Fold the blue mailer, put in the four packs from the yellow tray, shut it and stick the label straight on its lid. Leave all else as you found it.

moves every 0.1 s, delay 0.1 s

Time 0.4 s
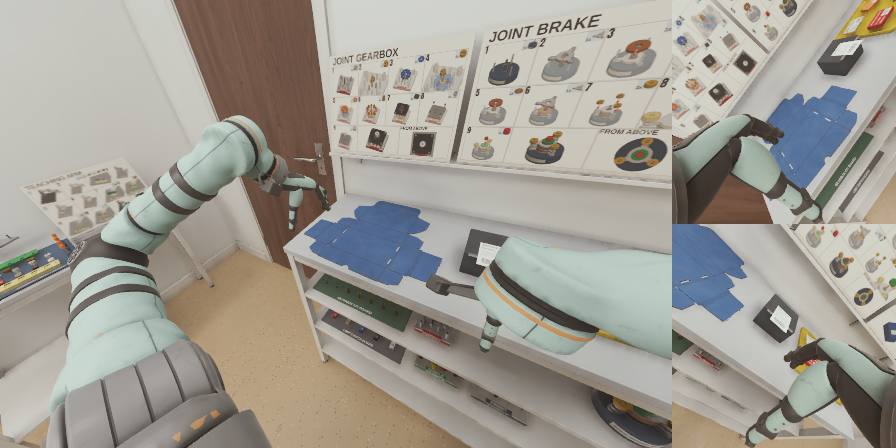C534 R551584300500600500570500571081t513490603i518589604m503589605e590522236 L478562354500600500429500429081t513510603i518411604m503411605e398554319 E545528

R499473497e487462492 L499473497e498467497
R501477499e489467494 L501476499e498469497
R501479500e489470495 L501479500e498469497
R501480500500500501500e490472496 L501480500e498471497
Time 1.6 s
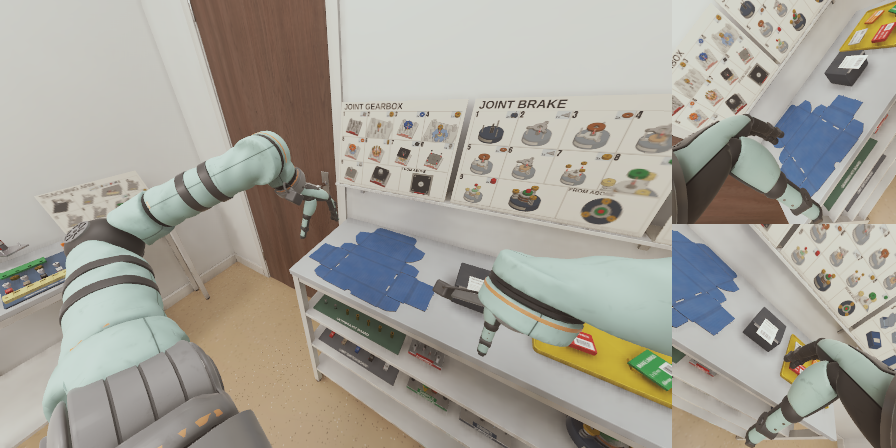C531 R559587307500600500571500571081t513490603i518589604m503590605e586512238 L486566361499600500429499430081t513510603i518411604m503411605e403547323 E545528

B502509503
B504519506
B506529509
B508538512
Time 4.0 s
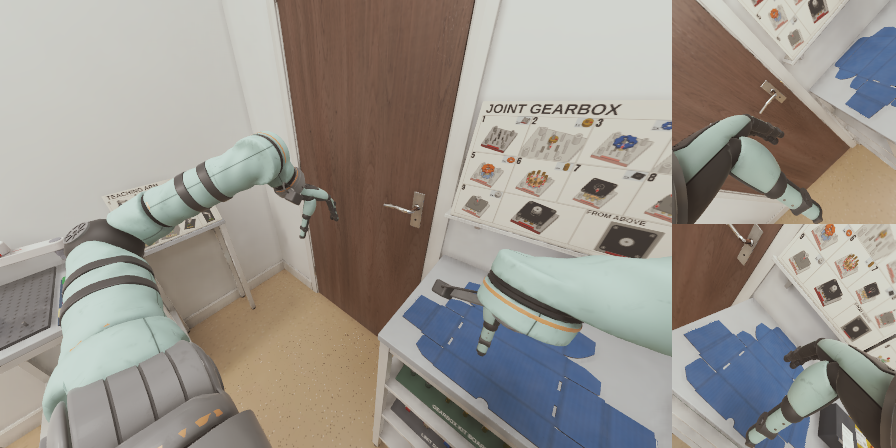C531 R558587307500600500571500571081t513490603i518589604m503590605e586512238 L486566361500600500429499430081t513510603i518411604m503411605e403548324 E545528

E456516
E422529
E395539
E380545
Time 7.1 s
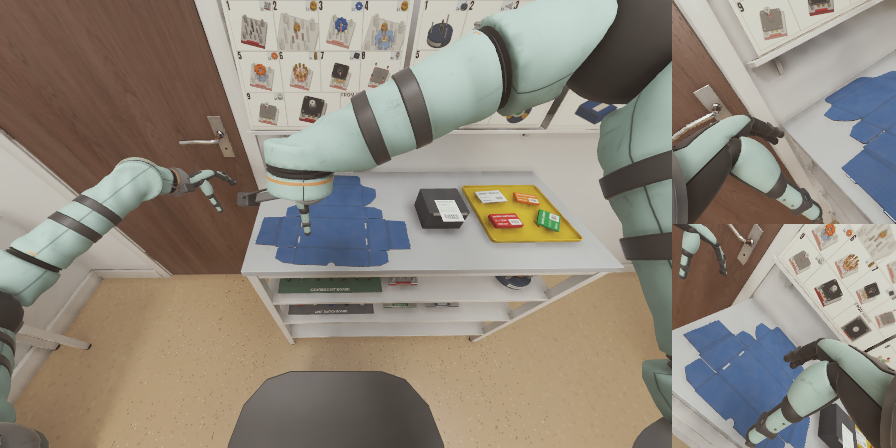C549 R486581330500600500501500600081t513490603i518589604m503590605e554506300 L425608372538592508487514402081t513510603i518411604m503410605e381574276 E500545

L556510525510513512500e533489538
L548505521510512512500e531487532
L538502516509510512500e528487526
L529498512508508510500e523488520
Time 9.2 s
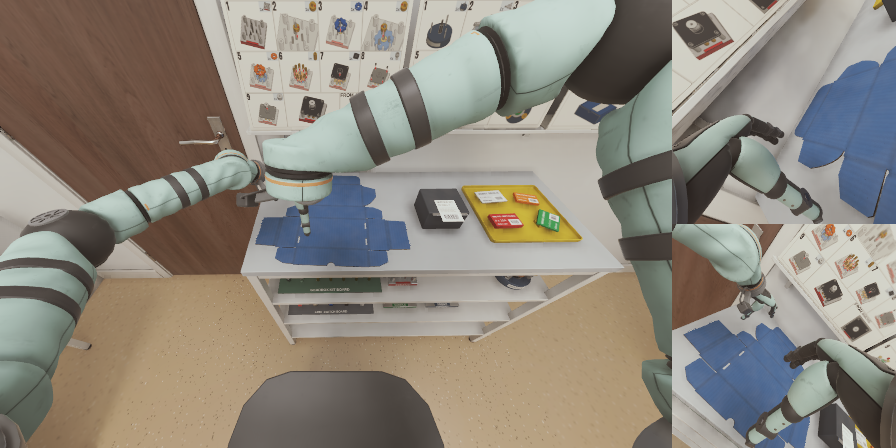C549 R485581330500600500501500600081t513490603i518589604m503590605e553506300 L459614389513597522452526416081t513510603i518411604m503410605e402565300 E500545

R496505492490506509500e505507504
R493507489486509513500e507509505
R488507485482513517500e508511506
R484506483477517521500e511516508
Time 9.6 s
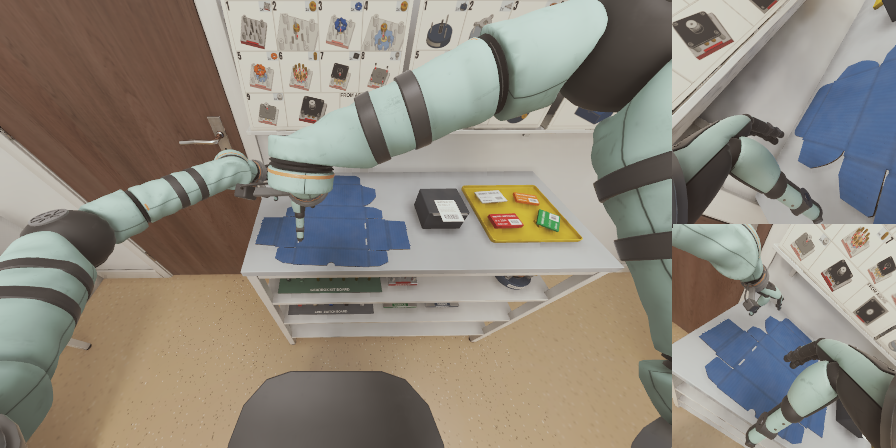C549 R482584326487598487509514599081t513490603i518589604m503590605e555508302 L459614389513597522452526416081t513510603i518411604m503410605e402565300 E500545

R480502482472521524500e513519509
R476495484467526527500e514522509
R474487488463531530500e516525509
R473479496459535532500e519527508
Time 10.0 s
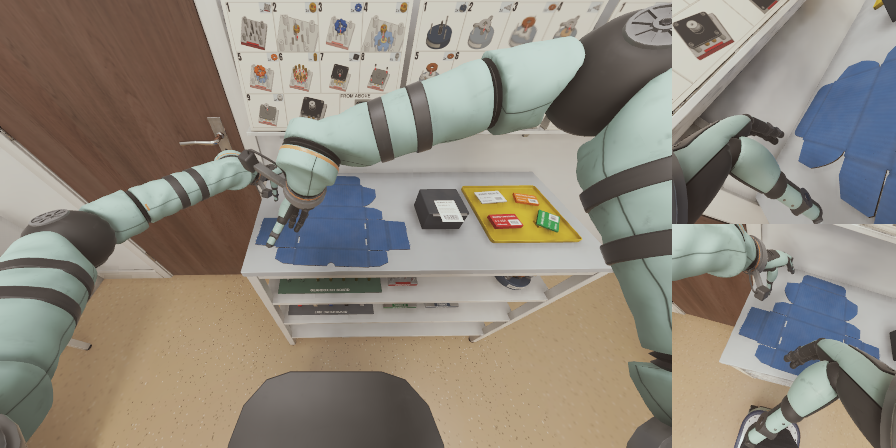C549 R472584318446574461525559577081t513490603i518589604m503590605e560516305 L459615390513597522452526416081t513510603i518411604m503410605e402565300 E500545

R475471508454540533500e518529508
R480465523450543533500e521531506
R489462539447546533500e520533505
R502464555444548533500e522535503
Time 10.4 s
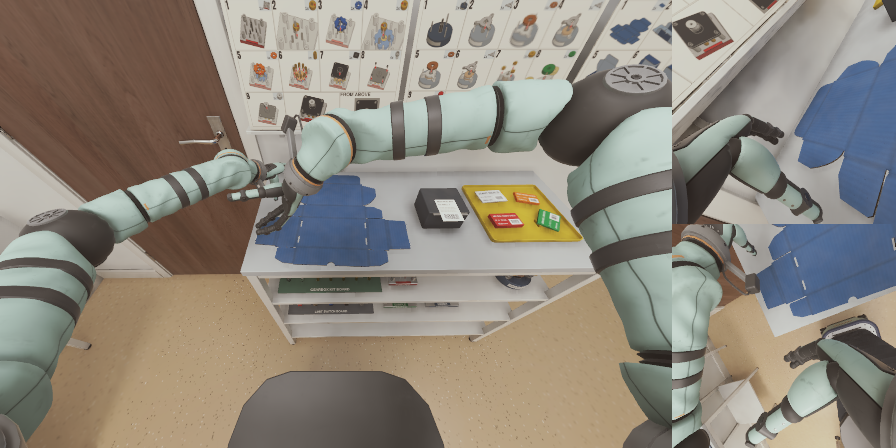C549 R458570323403511479510599506081t513490603i518589604m503590605e568526308 L459614389513597522452526416081t513510603i518411604m503410605e402565299 E500545

R518472568442549533500e522536501
R534485577440549533500e523536498
R548500579439548533500e522536496
R561516576440547533500
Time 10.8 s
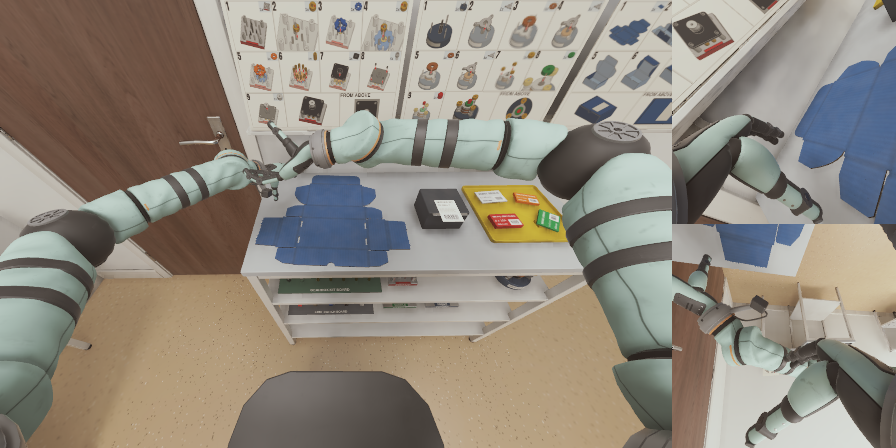C549 R465558355421482559444560444081t513490603i518589604m503590605e577540308 L459614389513597522452526416081t513510603i518411604m503410605e402565299 E500545

R569531567442545532500
R572543553444543531500e518530492
R573551539447541529500e517529490
R569555524452538527500e515526490
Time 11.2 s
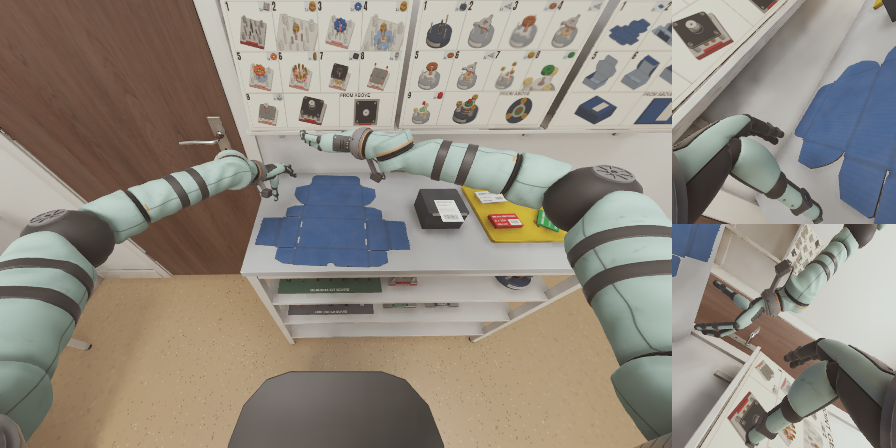C549 R496572386477532592404479483081t513490603i518589604m503590605e586553305 L459614389513597522452526416081t513510603i518411604m503410605e402565299 E500545

R563554512457535525500e513522490
R554551502461532522500e511519491
R545544495466528519500e509515492
R536537491472523515500e507512493
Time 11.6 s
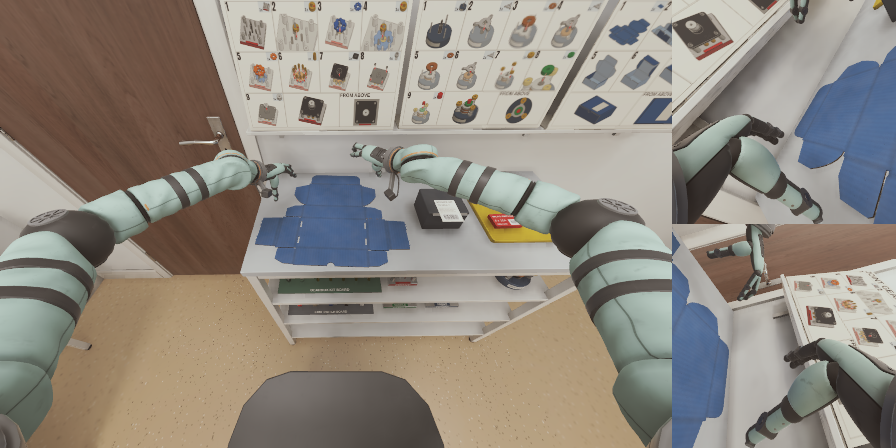C549 R524598391496581558428458555081t513490603i518589604m503590605e593563300 L458614389513597522452526416081t513510603i518411604m503410605e402565299 E500545

R527529489478518512500e505509494
R520521490483514509500e503507496
R512512493489509506500
R505505496495504502500
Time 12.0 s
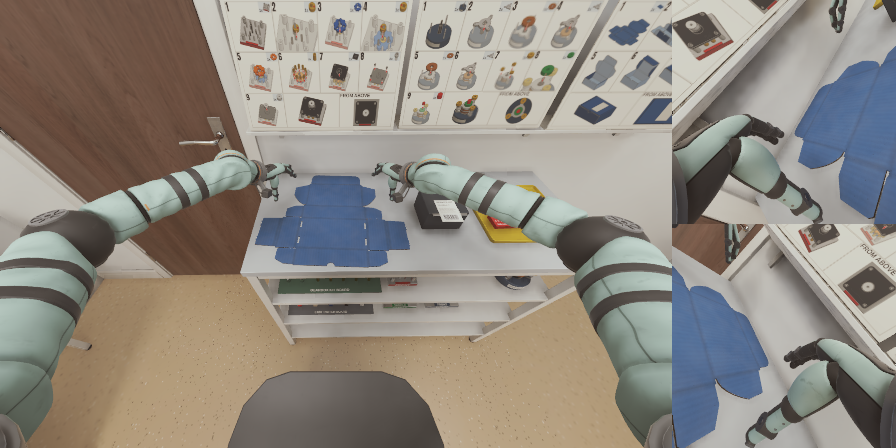C549 R537613387491596527456471585081t513490603i518589604m503590605e596567297 L458614389513597522452526416081t513510603i518411604m503410605e402565299 E500545

R502500498499501500500
hold
hold
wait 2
R499498498
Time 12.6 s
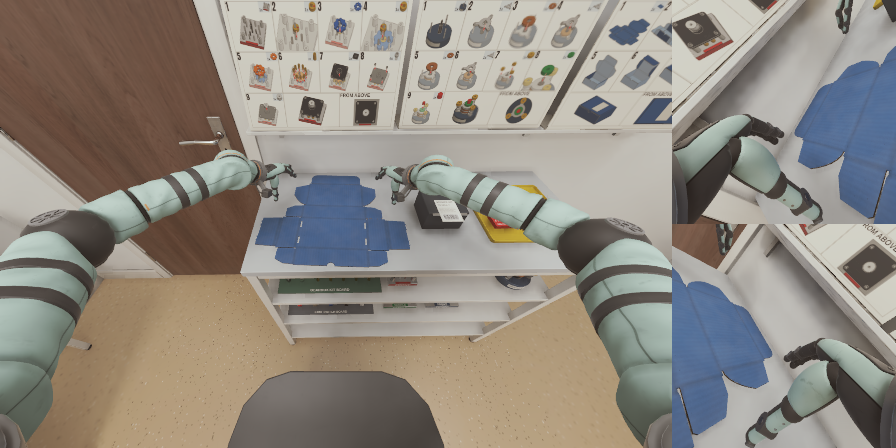C549 R539615386489597524460474588081t513490603i518589604m503590605e597567296 L458614389513597522452526416081t513510603i518411604m503410605e402565299 E500545

R499497497
hold
hold
R499510499 L500510498
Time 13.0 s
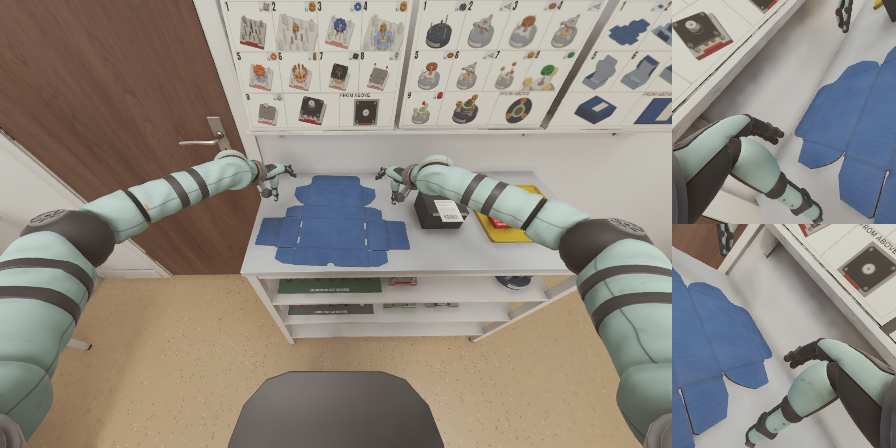C549 R538615386489597524460474588081t513490603i518589604m503590605e597567296 L458614389513597522452526416081t513510603i518411604m503410605e402565299 E500545

R499522499 L500522498
R499527499 L500528499
R499527499 L499528499
R500520499 L500520499
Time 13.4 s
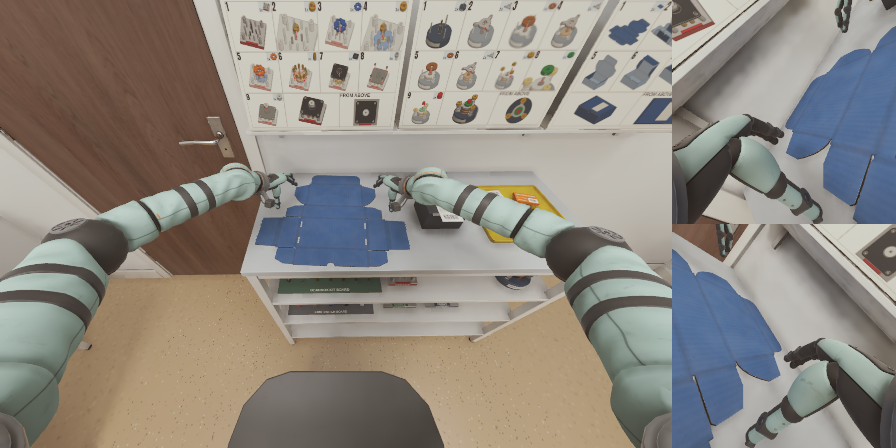C549 R538625386489597523460474588081t513490603i518589604m503590605e595572296 L458625389513597522452525416081t513510603i518411604m503410605e404569299 E500545

R500511499 L500511498
R500506498 L500505498
R500504498 L500503498
hold
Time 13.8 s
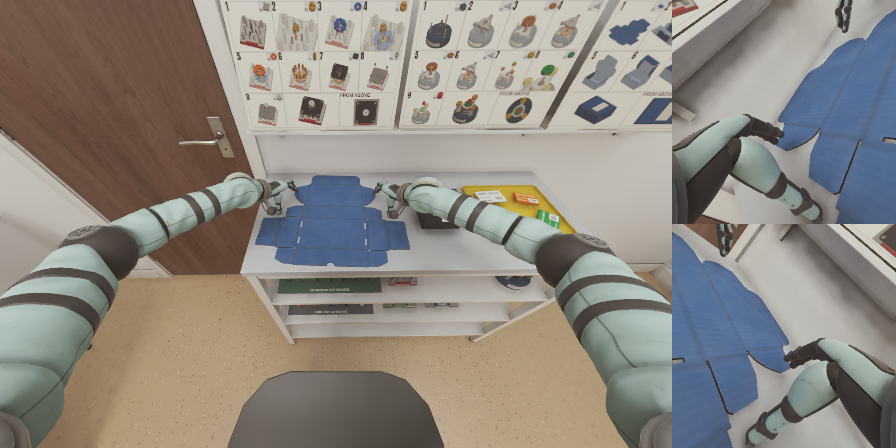C549 R538630386489597524460474588081t513490603i518589604m503590605e593576296 L458630390513597522452526416081t513510603i518411604m503410605e406573299 E500545

L500500498
hold
hold
R499499492 L500499491501500500500
R499498485 L500498482
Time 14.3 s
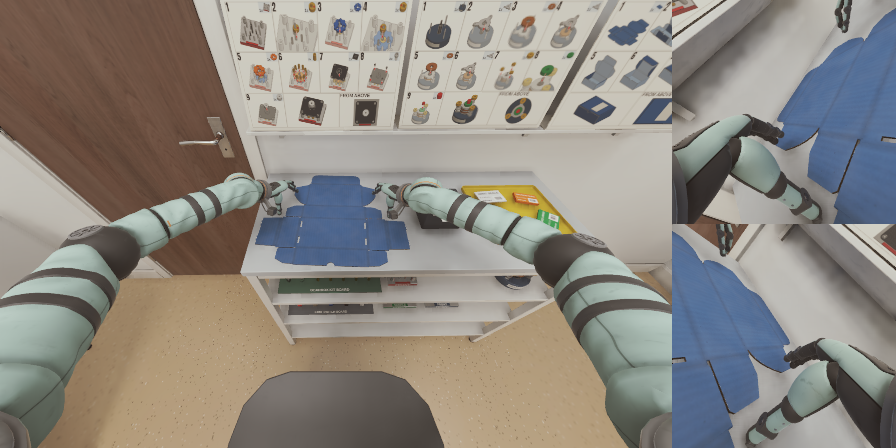C549 R538631386489597523460474588081t512490603i518589604m503590605e592576296 L458631390513597522452525416081t512510603i518411604m503410605e406573299 E500545

R500497478500499500500t501499500 L499498474500499500500t501501500
R500498473500498500500 L499498469500498500500
R499498472t501499500 L500498467
R499498472500498500500 L500498467500499499500t501501500
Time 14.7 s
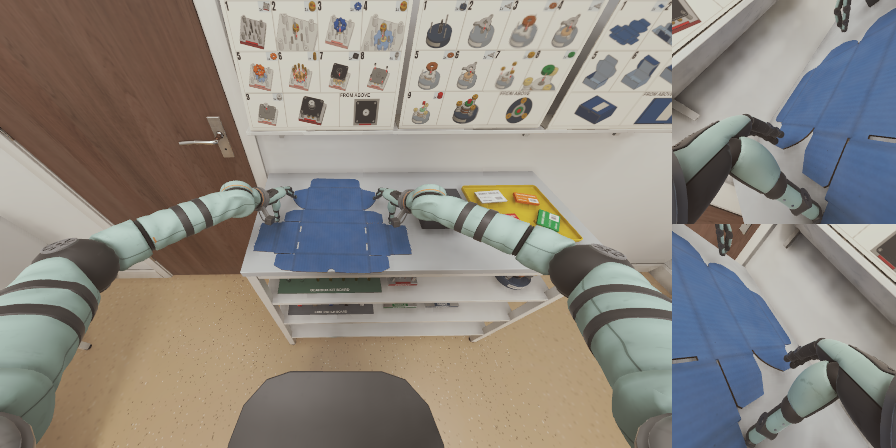C549 R538630377489597523459475587081t513490603i518589604m503590605e598578291 L458630379512597522454525415081t512510603i518411604m503410605e398576293 E500545

R499498472 L500498468500498499500
R499499473500498501500 L499499469
R500499478 L499499474500499500500
R499499483500499500500 L500499480
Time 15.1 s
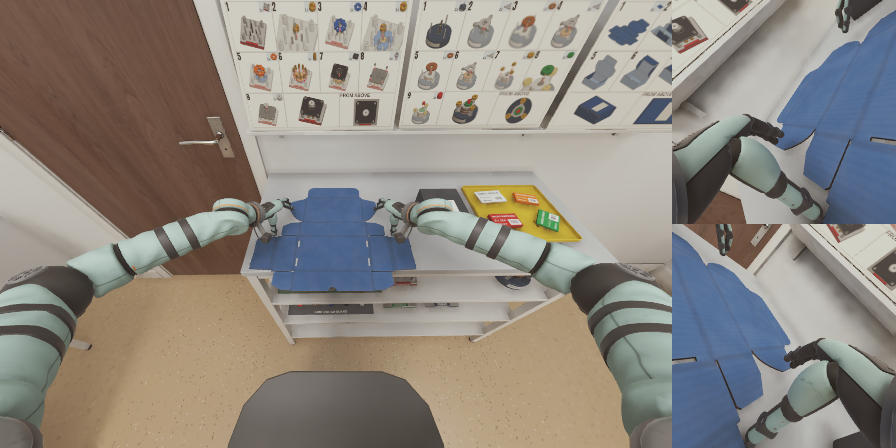C549 R537630365488597523457474586081t513489603i518589604m503590605e605580284 L457630366512597523456526414081t513511603i518411604m503410605e390580284 E500545

R500500490 L500499489
L500499496
hold
hold
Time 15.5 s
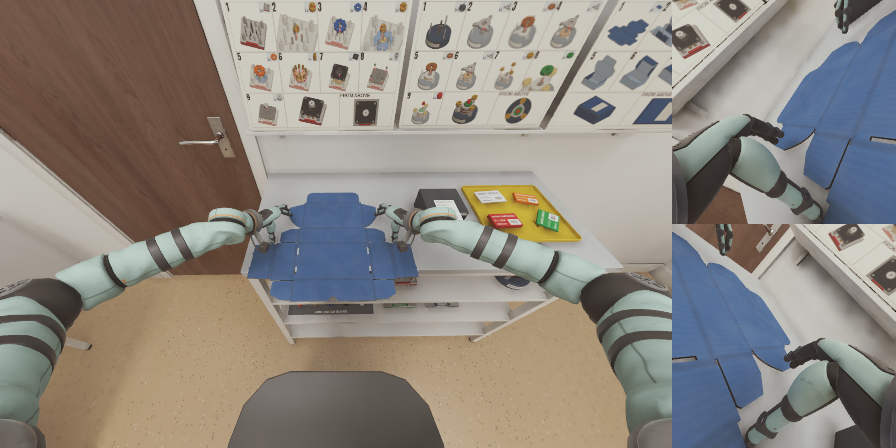C549 R537630361488597523456474586081t513489603i518589604m503590605e607582282 L457630361512597523456526414081t513511603i518411604m503410605e388582281 E500545

R500498499
Lt499500500
Rt499500500
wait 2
R499490498 L499488500499499499500t500495501i500505501m500505500
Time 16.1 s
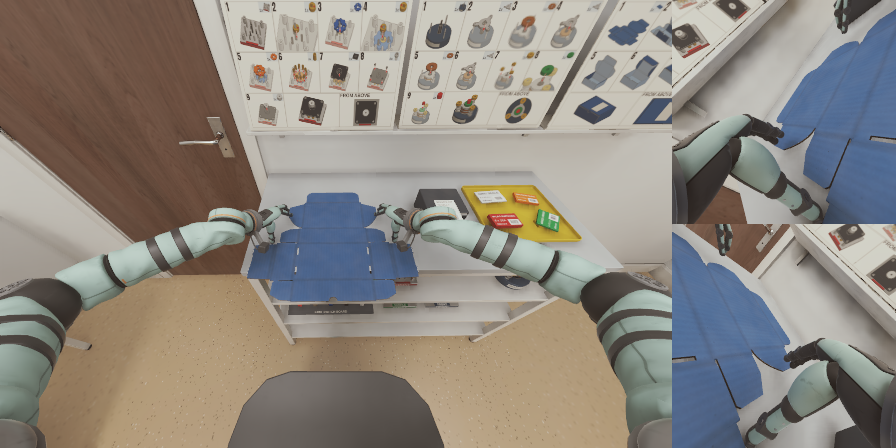C549 R537630361488597523456474586081t512489603i518589604m503590605e607581282 L457630361512597523456526414081t512511603i518411604m503410605e388582281 E500545

R497482496500499499500 L499478502498499496500
R491480491502498495500t501500500e501489506 L498483505495499491500i500505501m500505500
R484483485503497492500 L496491507492499487500t500493500i500505500m500505500
R480492482503496491500 L495497508492499486500i500505500m500505500e499485507
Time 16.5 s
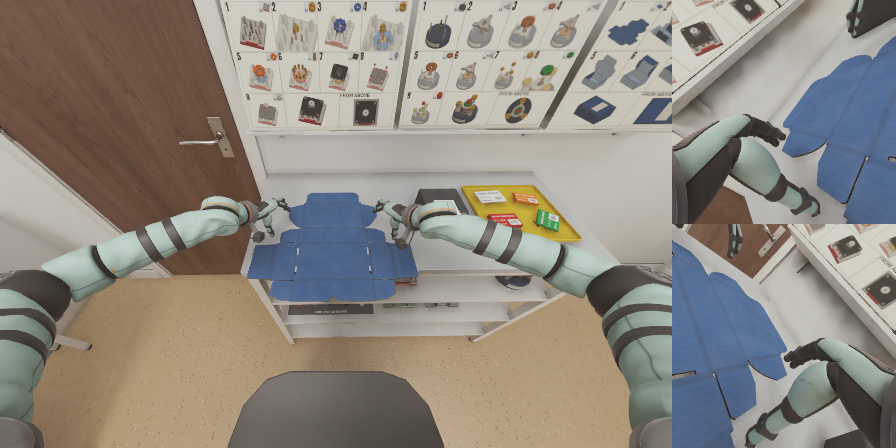C549 R534624358493597525453475585081t513489603i518589604m503590605e607578283 L457624362521596517460525412077t513506604i518417605m503416605e386577282 E500545

R479499481504496490500 L495500509492499485500t500494500i500504500m500505500
R479502480504496490500 L496501509492498485500t500494500i500504500m500505500
R479503480504496490500 L496501509492498486500t500494500i500504500m500505500
R479503480504495490500 L496501509492498486500t500494500i500504500m500505500
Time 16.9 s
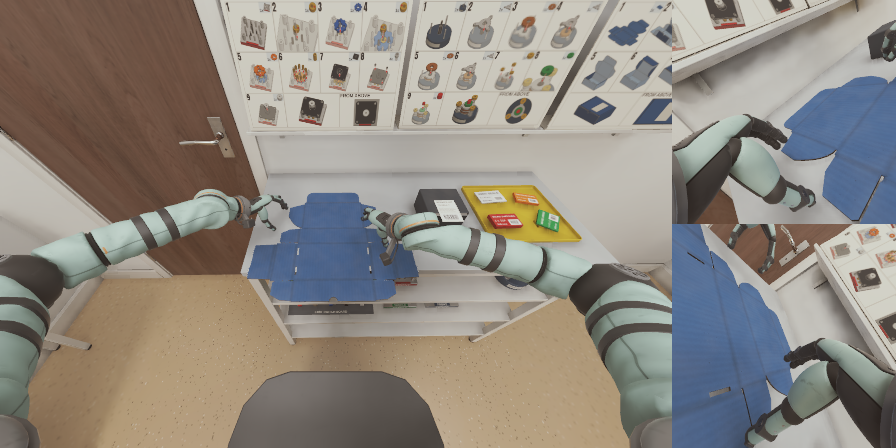C549 R525624350505595530444478580081t513489603i518589604m503590605e604581285 L455625366542591506467521408063t513498604i518423605m504422605e387572285 E500545

R479502480504495490500 L496502509492498485500t500494500i500504500m500505500
R478502480504496490500 L496503508492498485500t500495500i500504500m500505500
R478503480504496490500 L497502508492498485500t500495500i500504500m500505500
R479503480504496490500 L497502508492498485500t500495500i500504500m500505500
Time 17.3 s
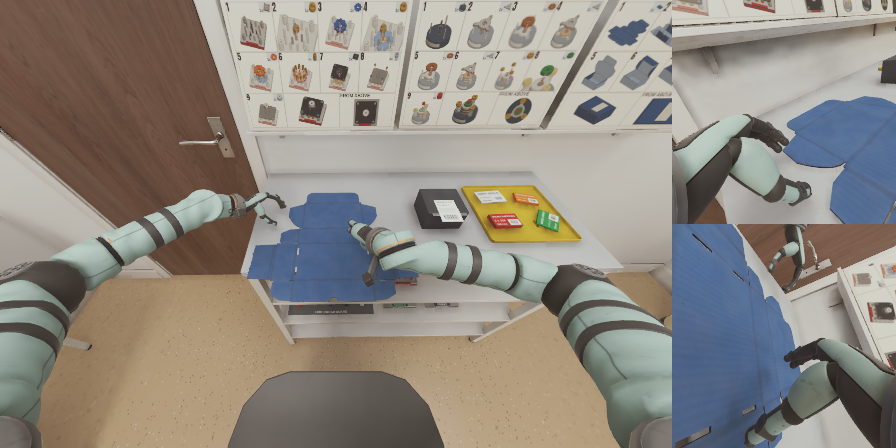C549 R516625342518591537436482575081t513489603i518589604m503590605e596586288 L454626371561579496474516405051t513491604i518428605m504428605e390577286 E500545

R480503480504496490500 L497503508492498485500t500495500i500505500m500505500
R480503480504496490500e476509507 L498503507492498485500i500505500m500505500
R479503480504496490500 L498502508492498485500t500496500i500505500m500505500
R479503480504496490500 L497503508492498486500i500505500m500505500
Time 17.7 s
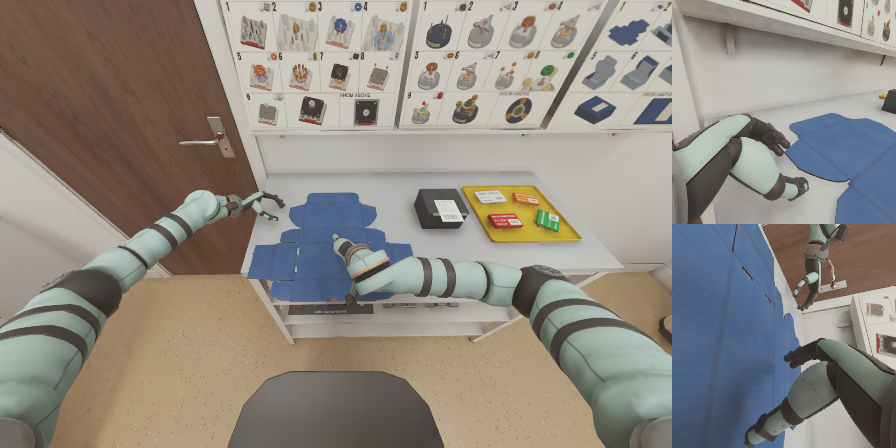C549 R507627334529585544429488569081t513489603i518589604m503590605e586591290 L453627374578561489480508402040t513486604i518433605m504434605e398586287 E500545

R480503481503496490500 L497503508492498486500t500496500i500505500m500505500
R484501484503496492500 L498502506494499488500i500505500m500505500e529505513
R488501487503497494500 L500501504495499492500t500496500i500506500m500505500e526503512
R494500492 L502500501497499496500i500506500m500505500
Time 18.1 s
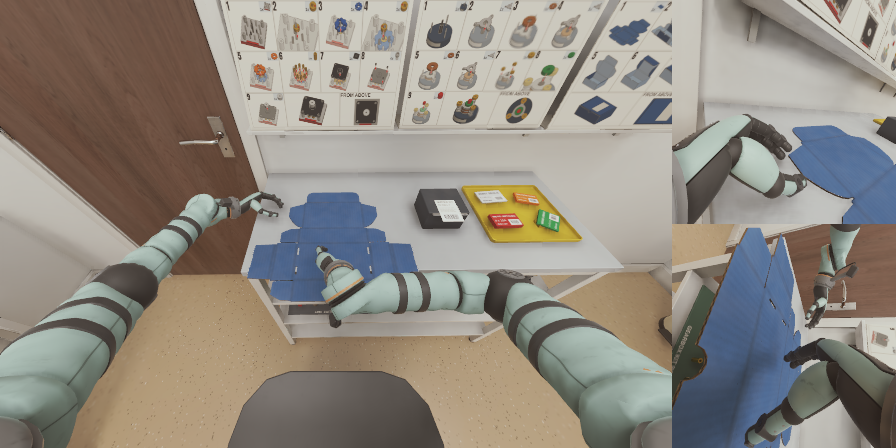C549 R499628327537578551424495564081t513489603i518589604m503590605e576596291 L452628378589543485482501402030t513482604i518439605m504440605e409589292 E500545

R499499497500500499500 Lt500496500i500506500m500505500
L501498498500500500500t500496500i500506500m500505500
L500498499t500496500i500506500m500505500
Lt500496500i500506500m500505500
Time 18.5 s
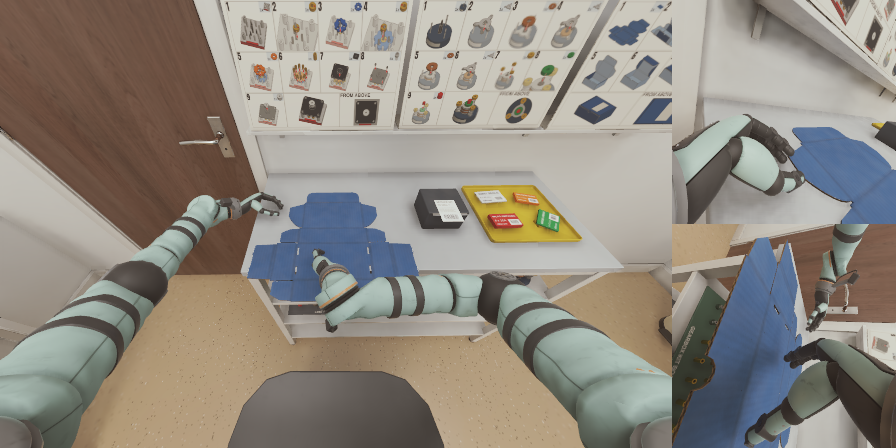C549 R498629326539577551423496564081t513489603i518589604m503590605e573597290 L452628378590540484483500401019t513478604i518447606m504446605e412589293 E500545

Lt500496500i500506500m500505500
Lt500496500m500505500
Lt500496500
L501497498t500495500
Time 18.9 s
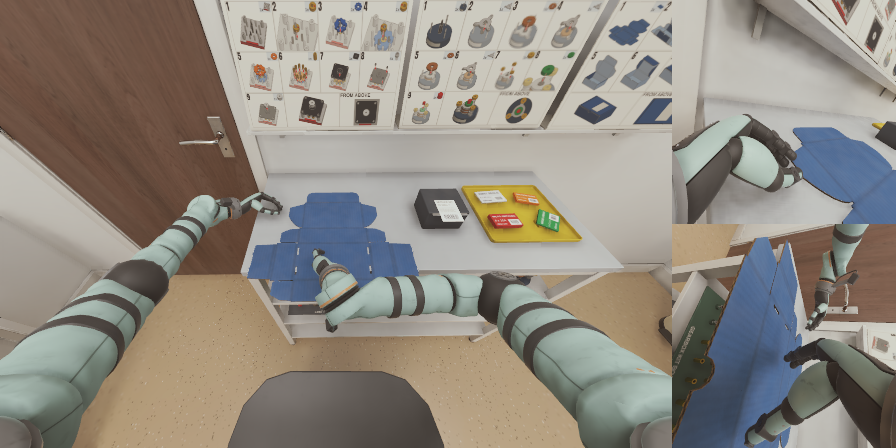C549 R498629326539577551423496564081t513489603i518589604m503590605e573597290 L452629379590540484483500401008t513474604i518453606m504452605e413589294 E500545

R501499499 L501497497t500495500
Lt500498499i500502499
Lt500494498i500504498m500502499
Lt500499500i500499500m499500500
hold
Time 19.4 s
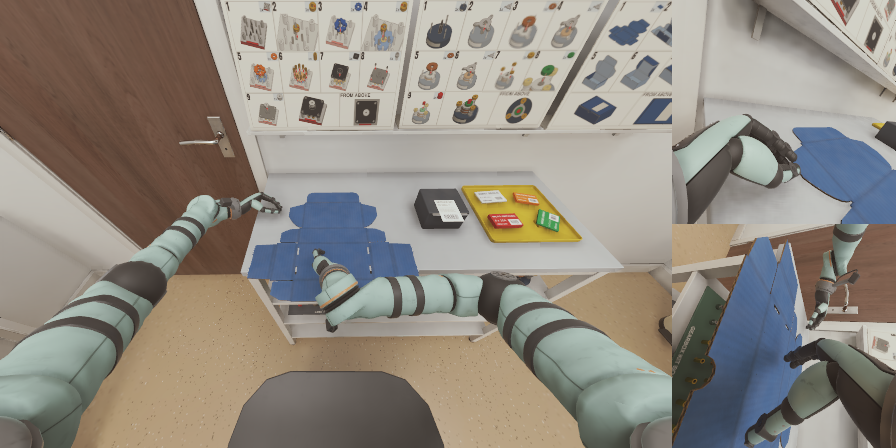C549 R498629326539577551423496564081t513489603i518589604m503590605e573597290 L452628378590540484483500401000t513467603i518456604m504454605e412589293 E500545

R501500499 Lm500499500
R501502499 L502498499i500499500
R501504500
R500506500
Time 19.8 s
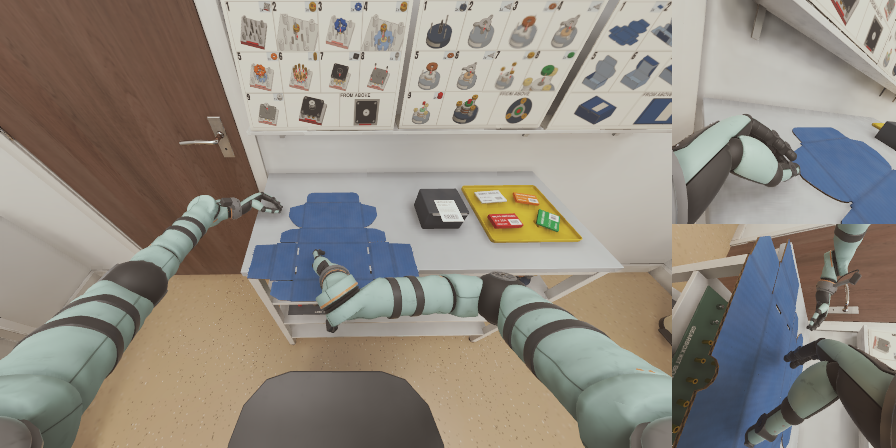C549 R498630326539577551423496564081t513489603i518589604m503590605e573597290 L453628378590540484483500401002t513468604i518453605m503454605e412589293 E500545

R500506499501500500500 L502498498
R500505498503499500500
R500504498507499500500 L502498498
R501502497512500500500e499502498 L502498499
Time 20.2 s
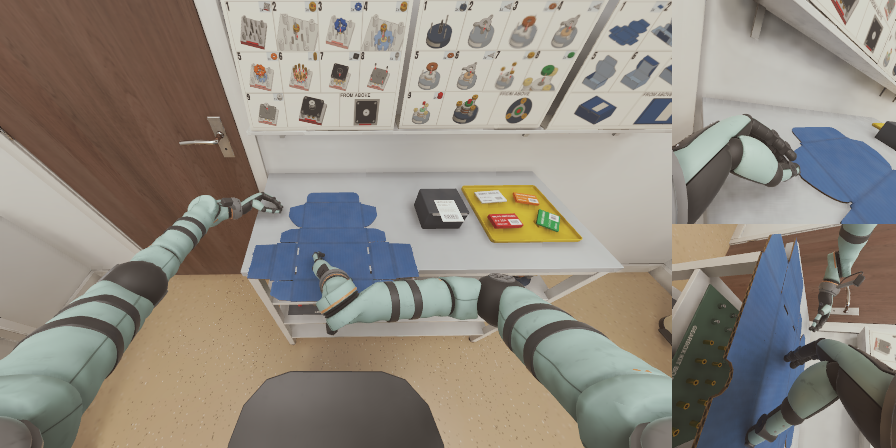C549 R498633326538575554423494563081t513489603i518589604m503590605e573598290 L453628378590540484483500401002t513468604i518453605m503453605e412589293 E500545

R502501497515500500500 L502498499e505502501
R502501497516500500500t501501501 L502498499e504503500
R501501497514500501500 Le503501501
R501501498512500501500t502501501 L503498499
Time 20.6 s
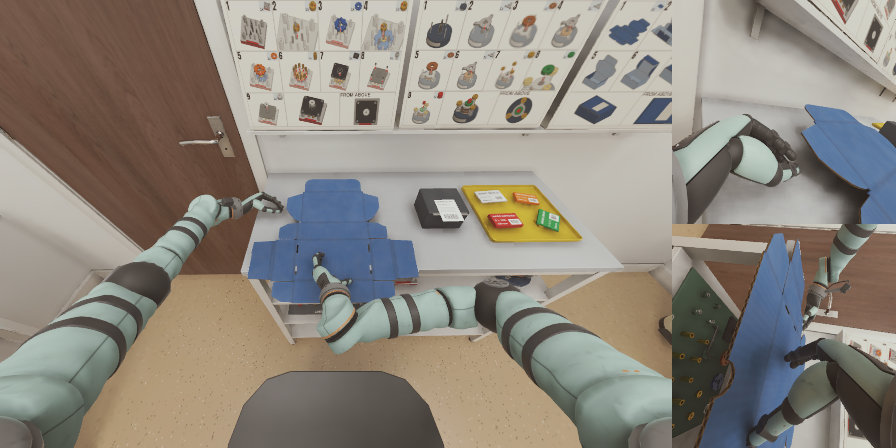C549 R498633325539561569423480561081t511489603i518589604m503590605e572600288 L453628379590541484483500401002t513468604i518453605m503453605e413590293 E500545

R501500498508500500500 L506498499
Rt503502501 L512497499
L518498499
Rt503502501 L523498499
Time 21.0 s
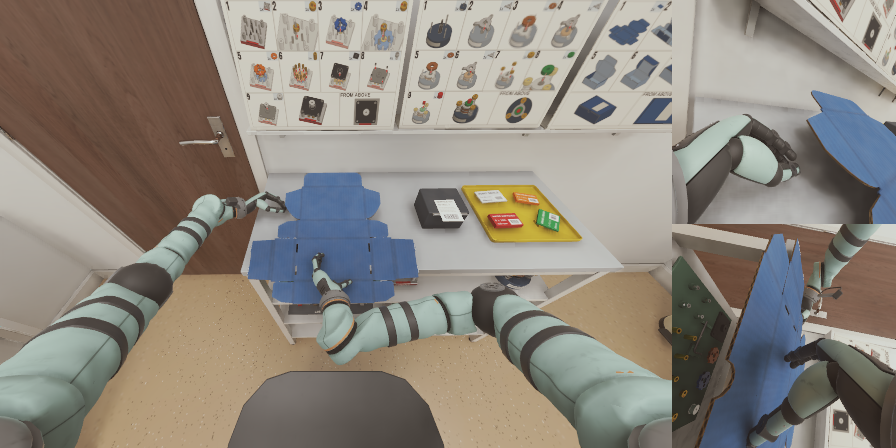C549 R498633325539555574423475559081t511489603i518589604m503590605e572602287 L457628379590540484483500401002t513468604i518453605m503453605e414591293 E500545

Rt504502501 L526498499
L527498498
L525498499
Ri501499500 L520498499
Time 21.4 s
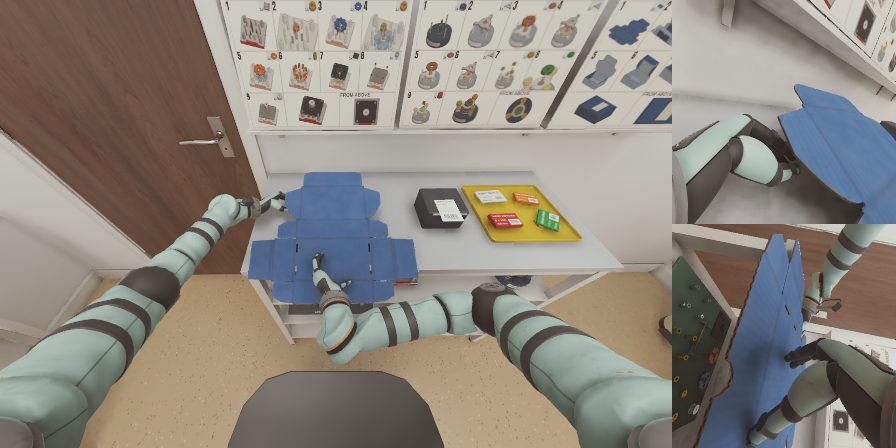C549 R498633325539555574423475559081t512489603i518590604m503590605e572602287 L468628379590541484483500401002t513468604i518453605m503453605e416593293 E500545

R501499500499500501500 L514497498
R501499501495500500500 L506495496500502501500
R501499502490500500500t504501501 L502494495501504501500
R501499503486500499500i501499501 L501493495501505501500
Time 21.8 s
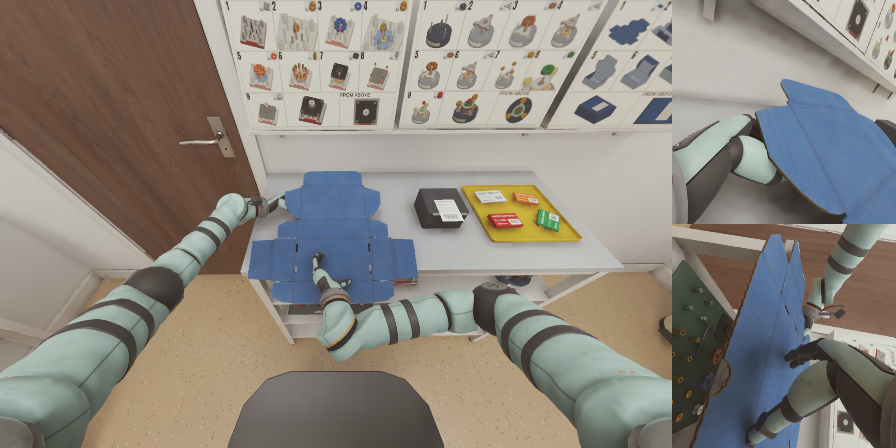C549 R498633325538559571423478560081t513490603i517590604m503590605e572601287 L473627378589541482481500402002t513468604i518453605m503453605e418594293 E500545

R501500503484501498500e500492507 L501493495500505501500
R501500503484501497500i503498501 L501493495500504501500
R501500503485500497500t501500500 L501493495500504502500
R501501503487500497500t498499499i504496501 L501493495500505502500
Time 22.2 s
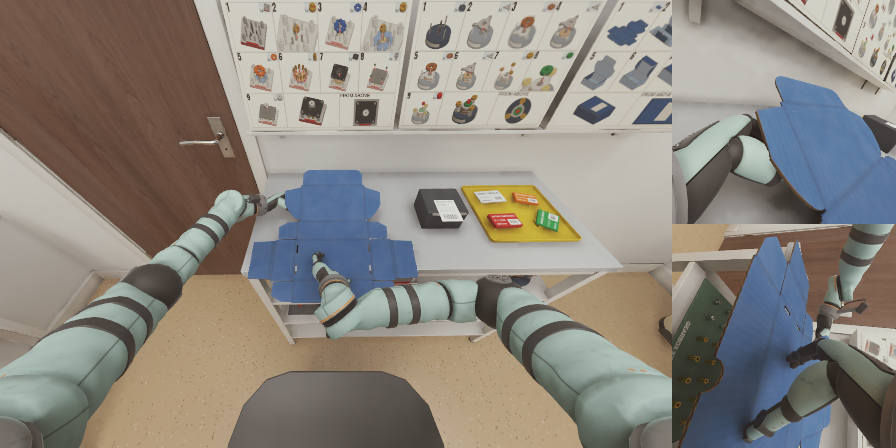C549 R497632326540572557423493563081t516491604i515591603m503590605e572599290 L473625376587543476474500403002t513468604i518453605m503453605e417592294 E500545

R501502503491499496500t497499500 L502492495501506502500
R503502503496495496500i505496502 L502490493501507502500
R505503504499491496500t498499500i506496502 L502487490501509503500t501500501
R506504505500488495500 L502483488501511504500
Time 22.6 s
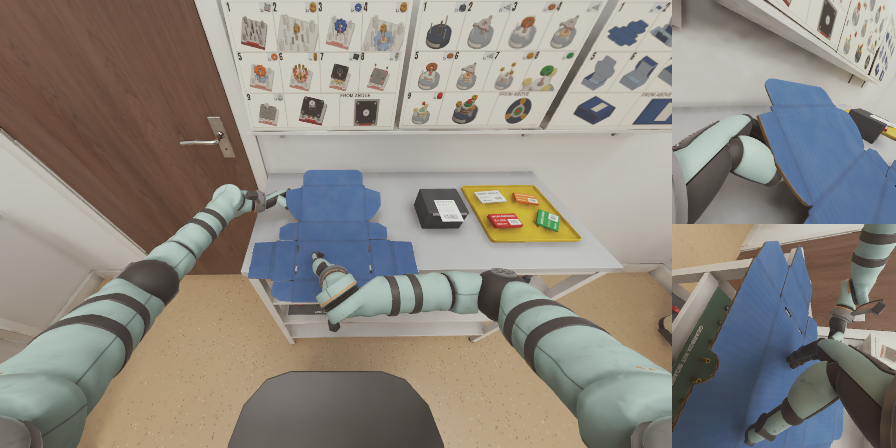C549 R498632327538576553419500558081t513490603i513590603m503590605e573596292 L473622373583545468464500407001t512467604i518453605m503453605e416590295 E500545

R506504505501486494500i507496501 L502482485502512505500
R506504505501486495500i508496501 L502483483502511505500t502502501e488490502
R505504505501486495500 L502484482502510504500t503502500
R505504505502486495500i509494502e511479509 L502484481502509503500t503503500
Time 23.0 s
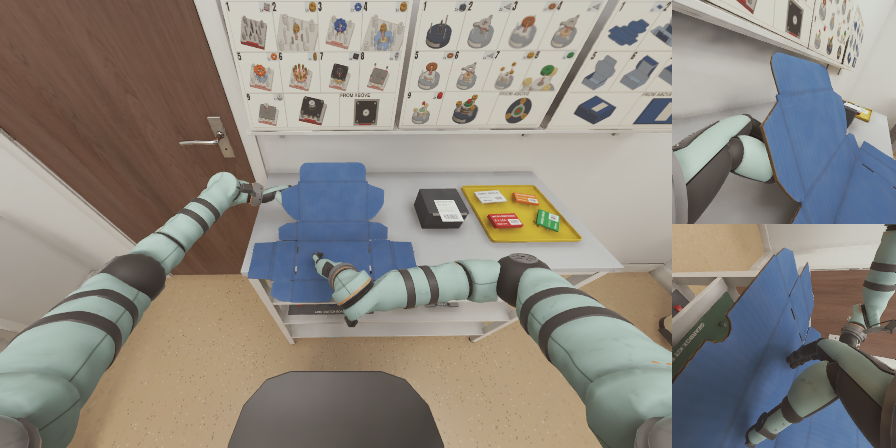C549 R499632329529572563408502540081t513489603i514590603m503590605e580589295 L473616366574552457449500414001t511466605i518453605m503453605e412587295 E500545

R505504504502485496500i509491503 L502485481502508504500
R505504504502485498500i509489504 L501488480503507505500t504503501
R505504505503486499500i508488504 L501491478504505505500t504503501
R505505505504486500500i508488503 L502493477504504506500
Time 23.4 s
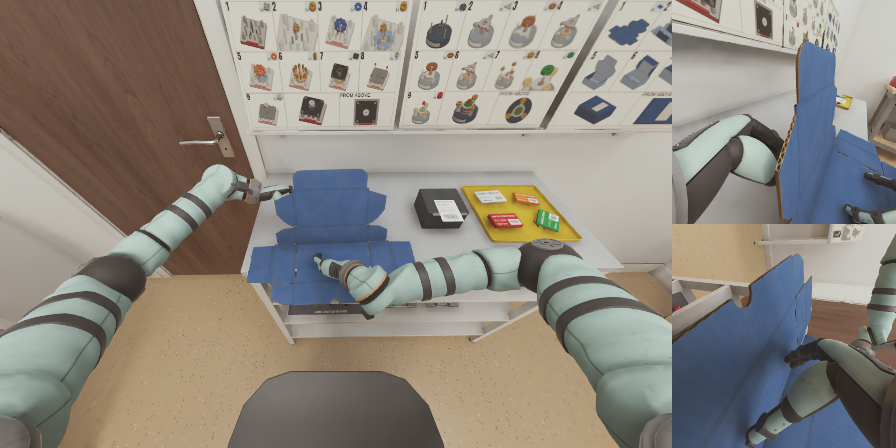C549 R500632331514567573402501518081t513489603i517588604m503590605e586581297 L474611357565559452440500420001t512467604i518453605m503453605e405585293 E500545

R504505504504487500500 L502494479504503505500t503504501
R504505504503490500500 L501496482503503504500
R505505503501493499500i505490502 L501497488502502503500
Lt501504501
